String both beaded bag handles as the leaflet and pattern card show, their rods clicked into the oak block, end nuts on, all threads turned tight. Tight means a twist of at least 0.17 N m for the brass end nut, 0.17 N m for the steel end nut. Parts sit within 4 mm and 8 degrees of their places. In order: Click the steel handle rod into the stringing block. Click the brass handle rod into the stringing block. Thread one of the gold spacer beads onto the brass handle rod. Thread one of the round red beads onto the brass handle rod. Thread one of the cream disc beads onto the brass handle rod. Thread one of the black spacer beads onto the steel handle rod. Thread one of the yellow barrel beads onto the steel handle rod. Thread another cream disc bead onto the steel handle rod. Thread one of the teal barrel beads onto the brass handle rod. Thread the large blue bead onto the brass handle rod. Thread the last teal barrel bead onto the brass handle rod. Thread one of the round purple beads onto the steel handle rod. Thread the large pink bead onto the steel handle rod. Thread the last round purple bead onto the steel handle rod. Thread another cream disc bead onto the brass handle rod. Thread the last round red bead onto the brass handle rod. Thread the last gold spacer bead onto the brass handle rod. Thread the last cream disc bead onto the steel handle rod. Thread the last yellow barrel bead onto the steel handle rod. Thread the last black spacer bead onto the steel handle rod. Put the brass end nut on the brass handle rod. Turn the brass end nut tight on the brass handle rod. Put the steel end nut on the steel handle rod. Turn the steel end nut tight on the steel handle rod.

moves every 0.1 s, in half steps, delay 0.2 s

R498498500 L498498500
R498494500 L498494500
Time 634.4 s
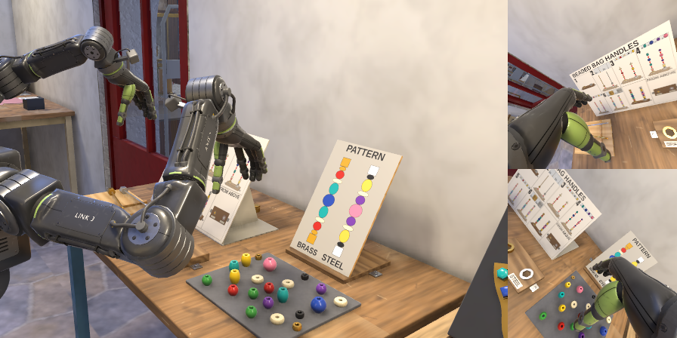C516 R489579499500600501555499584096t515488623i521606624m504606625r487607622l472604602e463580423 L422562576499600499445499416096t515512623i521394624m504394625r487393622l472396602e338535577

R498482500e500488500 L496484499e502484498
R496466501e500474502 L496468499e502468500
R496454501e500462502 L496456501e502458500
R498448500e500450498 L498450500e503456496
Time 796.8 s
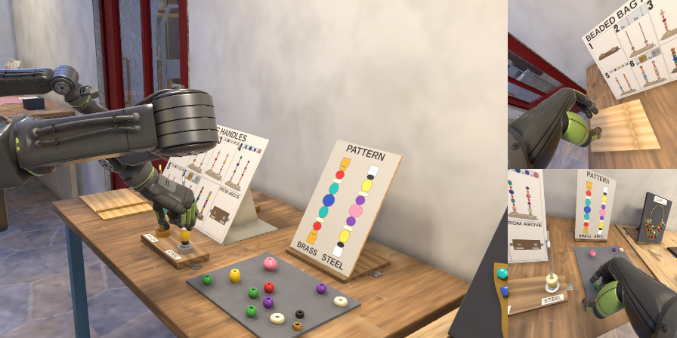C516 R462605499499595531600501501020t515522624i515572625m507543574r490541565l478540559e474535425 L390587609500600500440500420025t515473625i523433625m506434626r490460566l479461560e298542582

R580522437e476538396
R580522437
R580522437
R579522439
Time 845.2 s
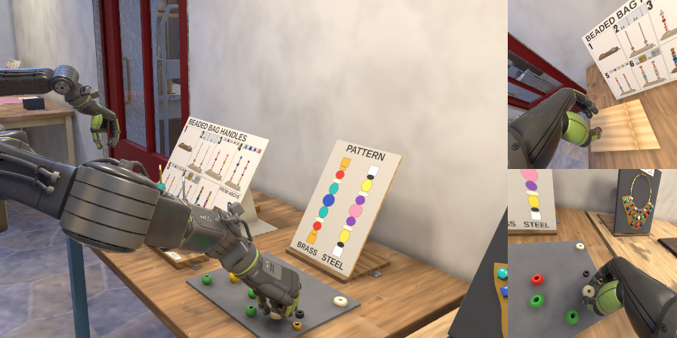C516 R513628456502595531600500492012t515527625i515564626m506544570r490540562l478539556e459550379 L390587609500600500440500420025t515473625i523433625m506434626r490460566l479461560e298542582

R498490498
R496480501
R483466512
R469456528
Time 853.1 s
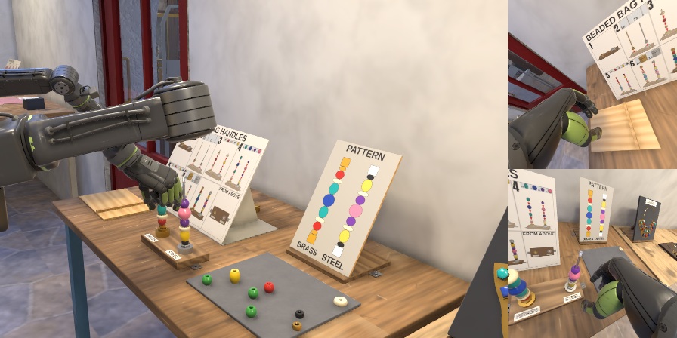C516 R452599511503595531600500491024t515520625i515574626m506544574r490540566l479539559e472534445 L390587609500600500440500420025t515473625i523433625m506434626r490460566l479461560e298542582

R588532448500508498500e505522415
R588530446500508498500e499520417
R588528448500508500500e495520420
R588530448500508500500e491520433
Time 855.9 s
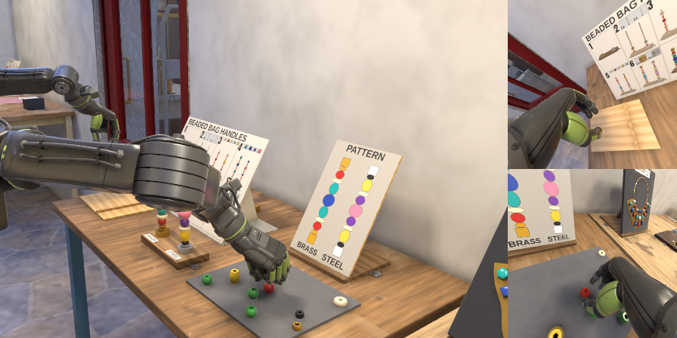C516 R509628483507595530597501475018t515524624i515570625m506543573r490540565l479539559e473549407 L390587609500600500440500420025t515473625i523433625m506434626r490460566l479461560e298541582

R500506498
R500502498
hold
hold
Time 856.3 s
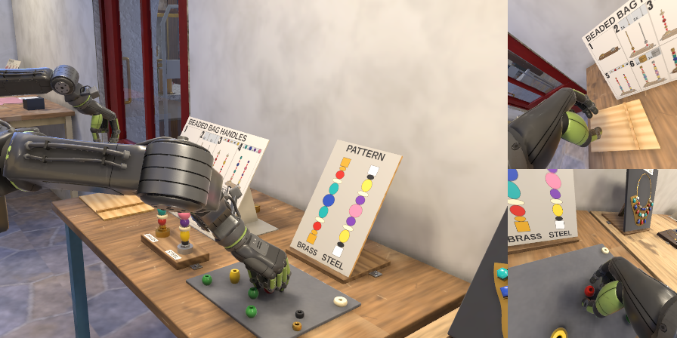C516 R510631483508595530597500475020t515523624i515571625m506543574r490540566l478539559e473550408 L390587609500600500440500420025t515473625i523433625m506434626r490460566l479461560e298542582

R498498498t500505500i499496500
R497498496
Rt500505500i500495500
Rt500505500i500495500
Rt500504500i500495500
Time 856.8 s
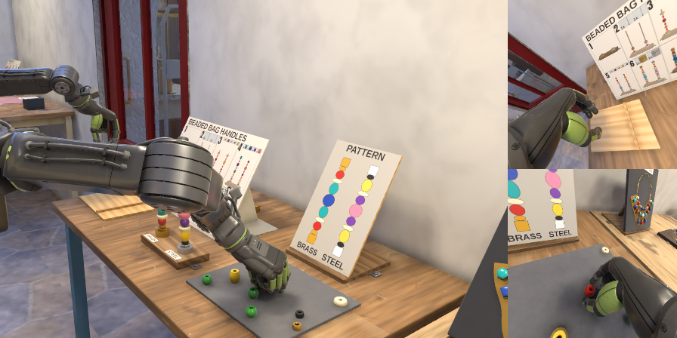C516 R510631483508595530597500475015t515526624i515569625m506543574r490540566l478539559e473550408 L390587609500600500440500420025t515473625i523433625m506434626r490460566l479461560e298542582

Rt500504500i500495500
Rt500499500i500499500
Rt500504498i501495498r500500499
Rt501510497i502490497m500500497r500500497l501500497
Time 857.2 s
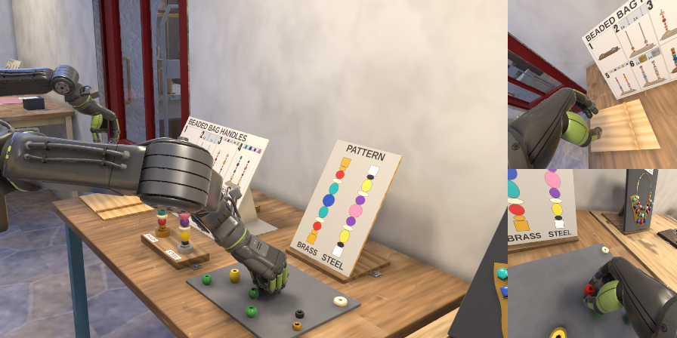C516 R510631483508595530597500475009t515530625i515564626m506543574r490540566l478539559e473550408 L390587609500600500440500420025t515473625i523433625m506434626r490460566l479461560e298542582

Rt501514496i502488496
R498496498t501512497i501490497m500500497r500500497
R498490498t501509498i501491498m500500497r500500497l501500498
R498480500t501508498i501492498m500500497l501500498
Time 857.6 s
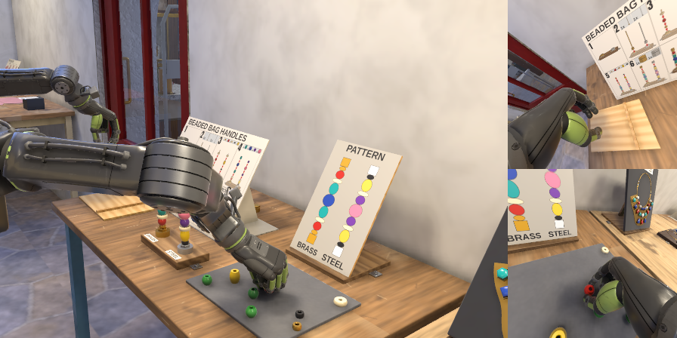C516 R510631483508595530597500474007t515531624i516562625m506543571r490540563l479539557e473550408 L390587609500600500440500420025t515473625i523433625m506434626r490460566l479461560e298542582

R494466503i501493498m500500497r500500497l500500498
R487454508500498500500t502507498m500500497l500500498
R468446518500496500500i501494498m500500497r500501497l500500498
R450442531500494500500t501507498m500500497l500501498e502474512
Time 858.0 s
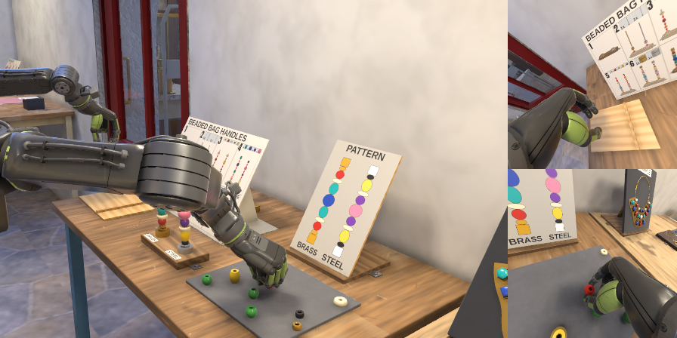C516 R509627483508595530597500475007t515531624i516563625m506544568r490540560l479539555e473548406 L390587609500600500440500420025t515473625i523433625m506434626r490460566l479461560e298542582

R441442538500494500500
R435442541500494500500m500501498r499501499l500501499
R431440543500492500500l500501499
R431442543498492502500e505468540
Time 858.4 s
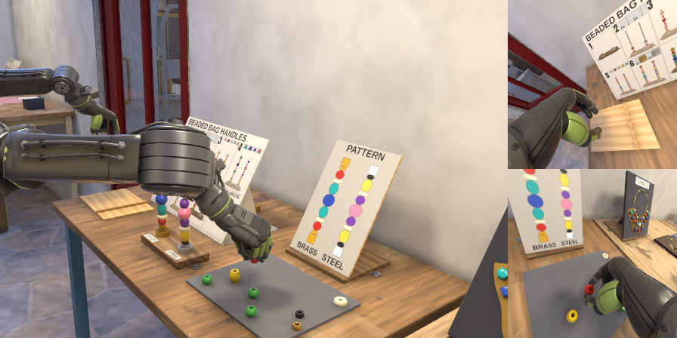C516 R500615489507595530598500478007t516531624i516563625m506544565r490541558l479540552e473544408 L390587609500600500440500420025t515473625i523433625m506434626r490460566l479461560e298542582

R433442543500494502500e504468546
R433442543500494500500e502468548
R431442543500492500500e499466553
R431440543500492500500e495466557
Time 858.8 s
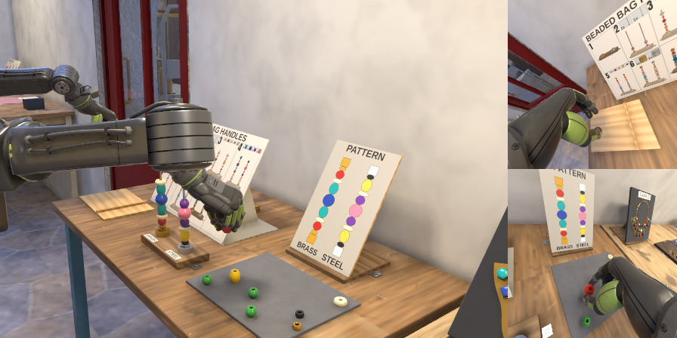C516 R485602499505595531599500483008t515531624i516563625m506545564r490542557l478541552e474537416 L390587609500600500440500420025t515473625i523433625m506434626r490460566l479461560e298541582

R431442541500492500500e493464555
R433444541500494500500e490466560
R435442541500494500500e486464560
R433442543500492502500t501506499i500494499m500500501r500501500e480460561
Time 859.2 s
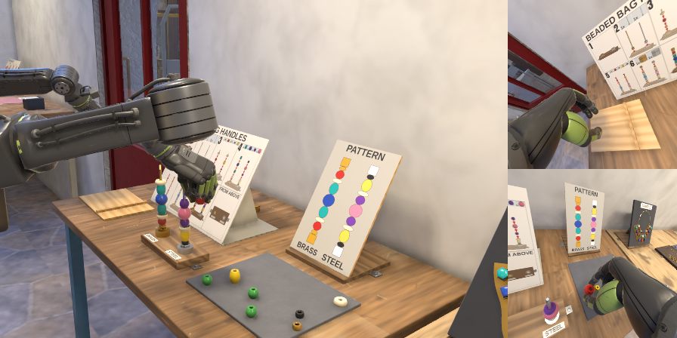C516 R469590509504595531599500489008t515531624i516563625m506545563r490542557l478541552e473530428 L390587609500600500440500420025t515473625i523433625m506434626r490460566l479461560e298542582

R436448547500492502500
R441460554500492500500
R448480565500492500500
R457496574500494500500
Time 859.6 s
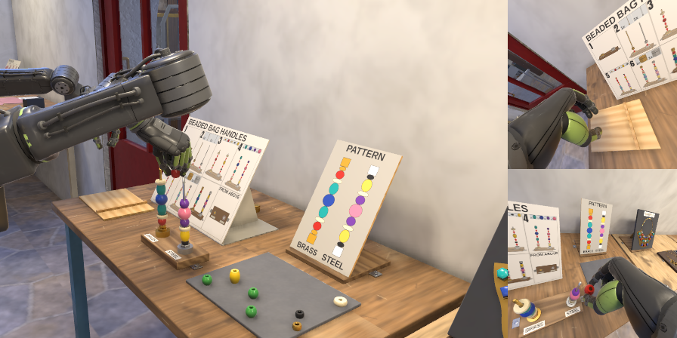C516 R454578519502595531600500494008t516531624i515563625m506545564r490542557l478541552e469522442 L390587609500600500440500420025t515473625i523433625m506434626r490460566l479461560e298542582

R467508573500494500500e469500573
R474510566
R486506544502498500500
R495502523502498500500
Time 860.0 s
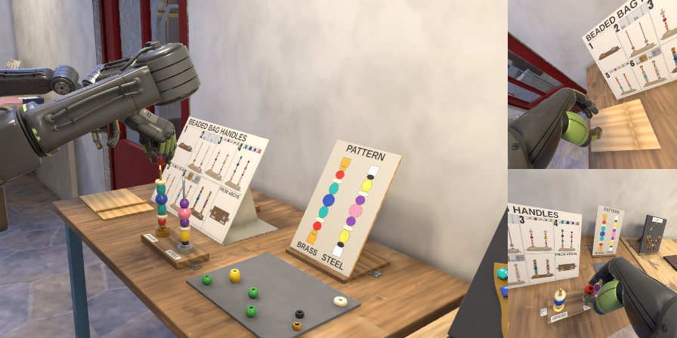C516 R444576535500595530600500499008t516531624i515563626m506544564r490542557l478541552e462520459 L390587609500600500440500420025t515473625i523433625m506434626r490460566l479461560e298542582

R499500506
hold
hold
R500498498
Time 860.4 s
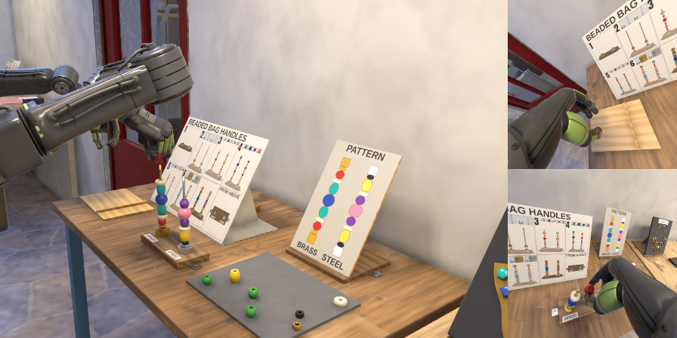C516 R442578542500595530600500500008t516531624i515563626m506544564r490542557l478541552e459521465 L390587609500600500440500420025t515473625i523433625m506434626r490460566l479461560e298542582

hold
hold
R501498496
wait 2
R499498496
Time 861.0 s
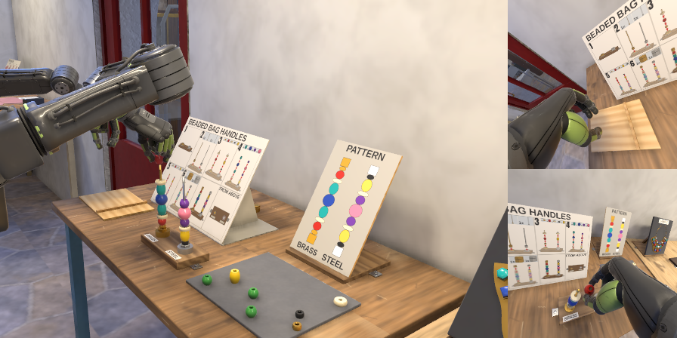C516 R442578542500595531600500500008t516531624i515563626m506544564r490542557l478541552e460521465 L390587609500600500440500420025t515473625i523433625m506434626r490460566l479461560e298542582

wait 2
R499498508
R498498518
R497500521
R498502516
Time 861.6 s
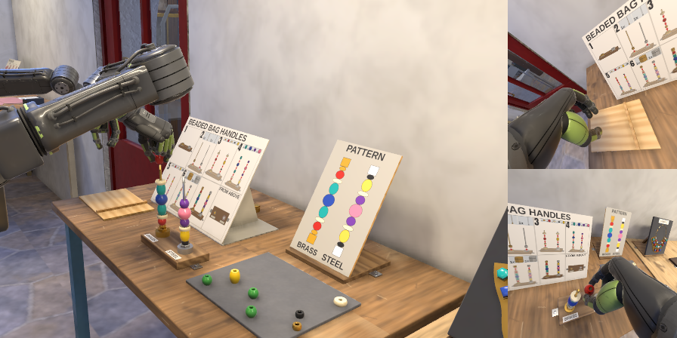C516 R442578543500595531600500500008t516531624i515563626m506544564r490542557l478541552e459521465 L390587609500600500440500420025t515473625i523433625m506434626r490460566l479461560e298542582

R499502508
R500504502
R500508498
R500510498
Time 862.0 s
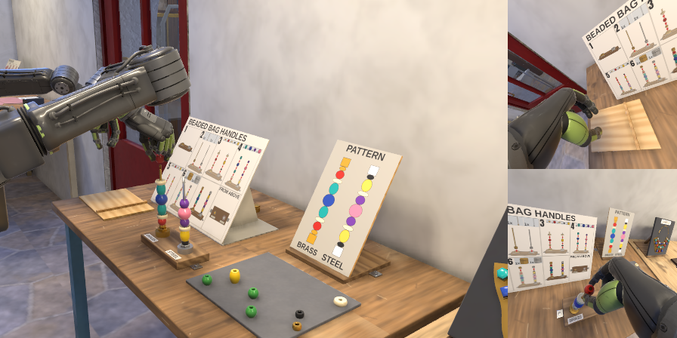C516 R442578547500595531600500500008t516531624i515563626m506544564r490542557l478541552e458522469 L389587609500600500440500420025t515473625i523433625m506434626r490460566l479461560e298542582

R500510498
R499508496
R499504496
hold
